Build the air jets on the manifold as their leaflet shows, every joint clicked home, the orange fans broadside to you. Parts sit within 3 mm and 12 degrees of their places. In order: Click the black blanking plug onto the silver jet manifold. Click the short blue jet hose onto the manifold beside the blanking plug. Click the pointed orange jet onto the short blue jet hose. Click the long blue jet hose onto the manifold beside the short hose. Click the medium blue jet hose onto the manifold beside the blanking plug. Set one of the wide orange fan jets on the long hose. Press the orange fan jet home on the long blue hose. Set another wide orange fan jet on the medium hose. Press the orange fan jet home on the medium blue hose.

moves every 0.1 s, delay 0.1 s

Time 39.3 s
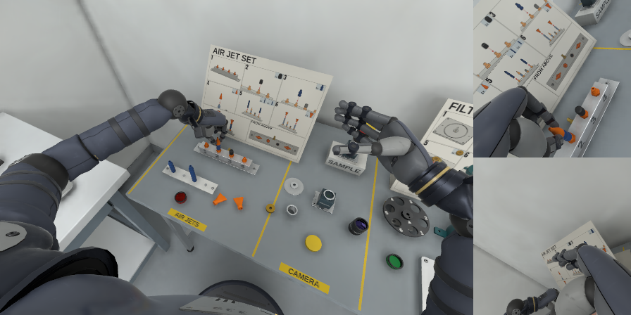C554 R547568317406503535535505593096t515488623i521606624m504606625r487607622l472604602e582628224 L485638369502600501417502444002t514466624i516444626m507455562r490457556l478458551e402593307 E516554

L499504500
L499500500
L500497499499500500500
L500497500
hold
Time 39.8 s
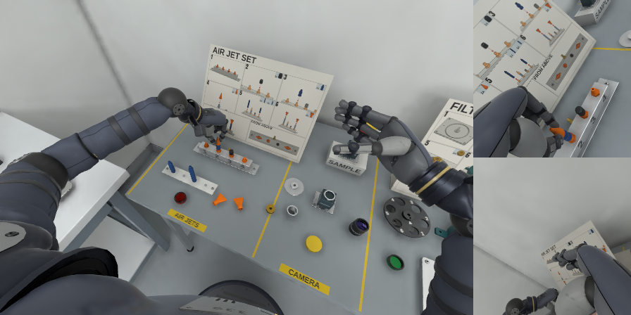C554 R547568317406503535535506593096t515488623i521606624m504606625r487607622l472604602e582628223 L485637368501600499417501444001t515466624i516445626m507455562r490457556l478458551e402592306 E516554

hold
L500498499t502480493i503520491
L500499499t501493498i501507498
Lt500501500i499499500
Lt500502500i496498500
Lt500503500i498497500
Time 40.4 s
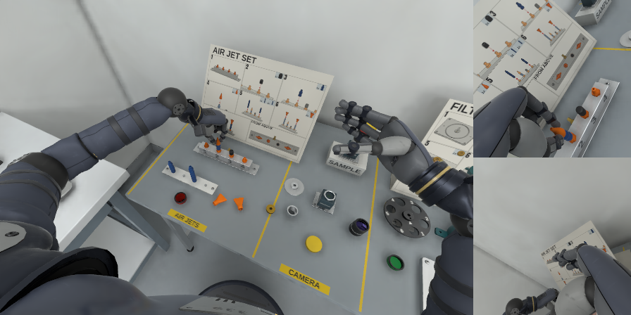C554 R547568317406503535535506593096t515488623i521606624m504606625r487607622l472604602e583628223 L485637368502600499417501444003t515467624i518443626m507455562r490457556l478458551e402592306 E516554

Lt500504500i499497499
Lt500508500i499489499m500501505r500502504l500502504
L500498500t500505500i499490499m500501504r500501503l500501503
L499489500i499493500m500501508r500502507l501502506
L497480497m500500505r500500504l501500503
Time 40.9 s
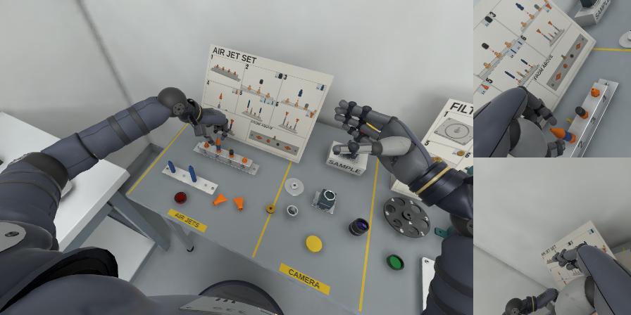C554 R547568317406503535535506593096t515488623i521606624m504606625r487607622l472604602e583628224 L485637368502600499417501444015t514474624i515434625m507456566r490458559l478460553e402592306 E516554

L489478484r500500504l500500503
L480482471m500500502r500500502l500500502
L473490464500500501500m500500502r500500502
L471497461500499501500
L472500462m499500502r500501501l500500501
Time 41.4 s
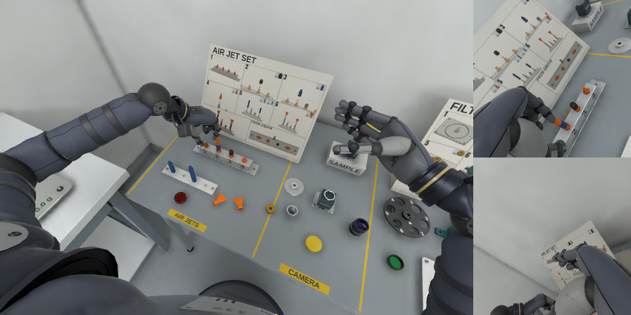C554 R547568317406503535535506593096t515488623i521606624m504606625r487607622l472604602e582628224 L477627357501600500417501444016t514475624i515431625m507456571r490459564l478460558e390585300 E516554

L475502465r500501501
L483506476m500500502
L491510487r500500501l501501501
L496508495m500500501
hold
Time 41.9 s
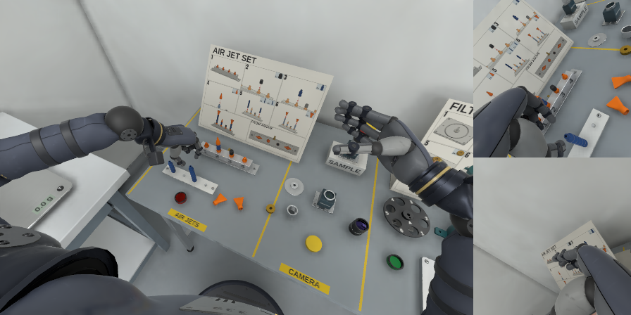C554 R547568317406503535535505593096t515488623i521606624m504606625r487607622l472604602e583628224 L465630342501600500418501443016t514475624i515431625m506456574r490460566l478460559e377574288 E516554

hold
L500500499500500501500
hold
L501500500
L501502501
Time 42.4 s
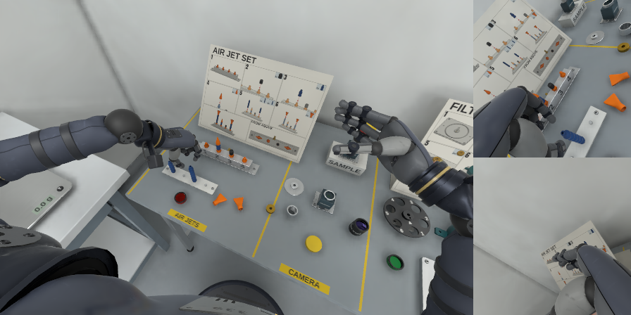C554 R547568317406503535535505593096t515488623i521606624m504606625r487607622l472604602e582628224 L465630341500600500418500443016t514475624i515432625m506457574r490460566l479461560e377574287 E516554

L500510500
L500519500
L500521500
L500519500
L500511500
